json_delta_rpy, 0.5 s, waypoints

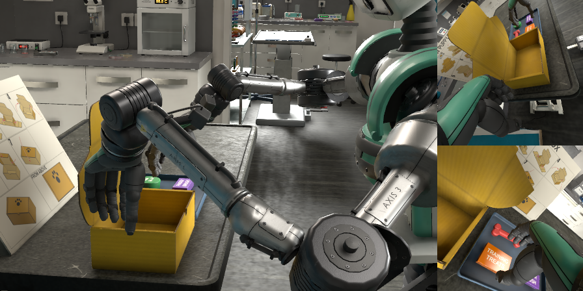R 493 -189 88, 1 0 -100, 100 -3 1, 66, tips 15 6 125, 21 87 126, 4 87 126, -12 88 122, -27 86 110. L 487 226 135, 0 1 -100, -48 88 1, 41, tips 15 -19 125, 21 -75 125, 4 -75 126, -12 -76 121, -28 -78 109. Base. Camera 238 1121 484, 12 -96 -25, -99 -13 2

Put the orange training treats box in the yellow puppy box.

{"right": {"position": {"x": 2.1, "y": -0.3, "z": -65.9}, "rotation": {"roll": 0.3, "pitch": 0.0, "yaw": -1.2}, "grip": 0.68, "thumb": {"thumb_x": 0.1, "thumb_y": 0.8, "thumb_z": 0.0}, "middle": {"middle_x": 0.0, "middle_y": -0.3, "middle_z": 0.0}, "ring": {"ring_x": 0.0, "ring_y": 0.2, "ring_z": 0.0}, "little": {"little_x": -0.9, "little_y": 3.6, "little_z": -1.4}}, "left": {"position": {"x": 0.2, "y": 0.0, "z": -0.5}, "thumb": {"thumb_x": 0.1, "thumb_y": 0.2, "thumb_z": 0.0}, "index": {"index_x": 0.0, "index_y": -0.1, "index_z": 0.0}, "middle": {"middle_x": 0.0, "middle_y": -0.1, "middle_z": 0.0}, "ring": {"ring_x": 0.0, "ring_y": -0.1, "ring_z": 0.0}, "little": {"little_x": 0.1, "little_y": -0.2, "little_z": 0.0}}}
